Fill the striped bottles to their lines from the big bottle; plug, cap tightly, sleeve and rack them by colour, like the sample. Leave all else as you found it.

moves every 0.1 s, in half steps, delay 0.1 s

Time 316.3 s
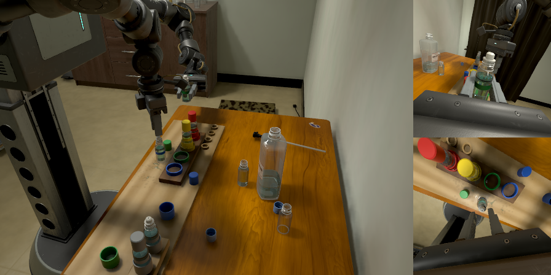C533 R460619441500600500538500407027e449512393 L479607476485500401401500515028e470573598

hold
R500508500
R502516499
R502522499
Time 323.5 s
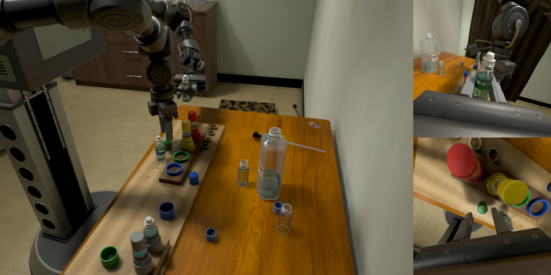C533 R465632456500600500542500409041e455523409 L479607476485500401401500515028e470573598

R497510499
R497524499
R497542499
R499550498e504550500
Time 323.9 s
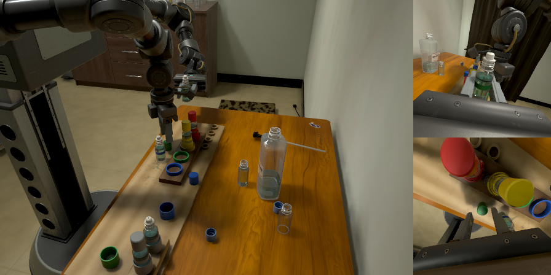C533 R464635456499600500542500409041e455525409 L479607476485500401401500515028e470573598

R500542500e504550492
R500528500502500499469e501536491
Re499520492
R499504498 Le504498499
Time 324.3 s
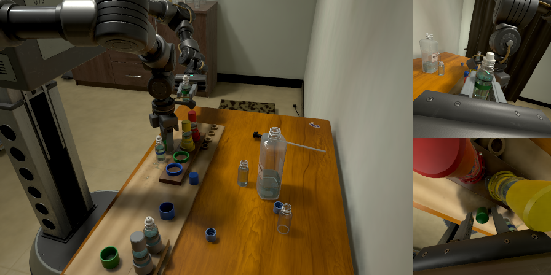C533 R464643456499600500542501409041e456534409 L479607476485500401401500515028e470573598

hold
hold
hold
hold
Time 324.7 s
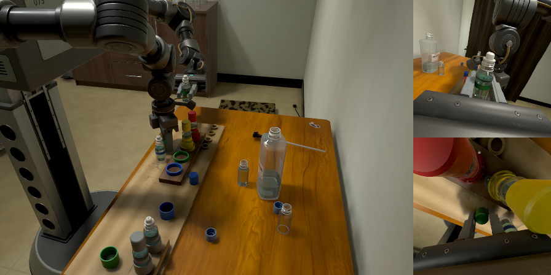C533 R464643456500600501542501409026e456535408 L479607476485500401401500515028e471573598

hold
R500498500
R500484500
R500466500
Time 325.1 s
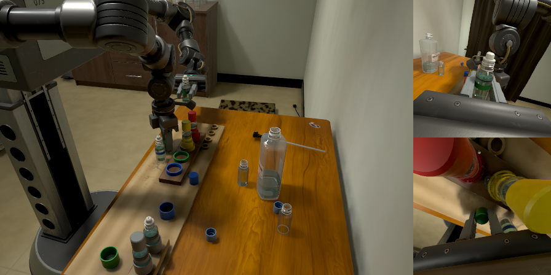C533 R464643456500600501542501409026e456535408 L479607476485500401401500515028e471573598

R500436500
R500412500
R500396500498490501500
R497390499498476501500
